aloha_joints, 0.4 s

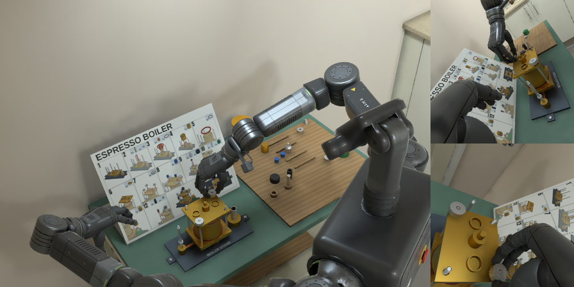R joints 96 45 -107 105 71 -39 28, 507 -112 151, 3 3 -100, 74 67 4, 15, tips 11 32 124, 25 61 125, 7 62 126, -10 41 58, -21 40 53. L joints 78 22 -45 31 103 -99 -88, 596 194 209, -4 -28 -96, 10 95 -28, 96, tips 15 12 123, 21 -106 124, 4 -106 125, -13 -107 122, -28 -104 102. Torso joints 290. Base. Camera -147 727 1281, 45 -60 -66, -83 -56 -6
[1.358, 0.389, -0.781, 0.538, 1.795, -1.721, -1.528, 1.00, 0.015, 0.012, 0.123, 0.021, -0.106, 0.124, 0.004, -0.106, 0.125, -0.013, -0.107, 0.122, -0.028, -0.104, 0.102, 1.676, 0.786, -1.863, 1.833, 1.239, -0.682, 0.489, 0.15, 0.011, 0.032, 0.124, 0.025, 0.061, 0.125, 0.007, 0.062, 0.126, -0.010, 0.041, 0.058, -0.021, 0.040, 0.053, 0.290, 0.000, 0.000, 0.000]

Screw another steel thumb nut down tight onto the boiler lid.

[1.356, 0.390, -0.780, 0.542, 1.795, -1.720, -1.526, 1.00, 0.015, 0.012, 0.123, 0.021, -0.106, 0.124, 0.004, -0.106, 0.125, -0.013, -0.107, 0.122, -0.028, -0.104, 0.102, 1.663, 0.779, -1.843, 1.875, 1.079, -0.768, 0.744, 0.00, 0.022, 0.053, 0.117, 0.022, 0.051, 0.122, 0.006, 0.050, 0.121, -0.010, 0.041, 0.057, -0.021, 0.042, 0.051, 0.290, 0.000, 0.000, 0.000]
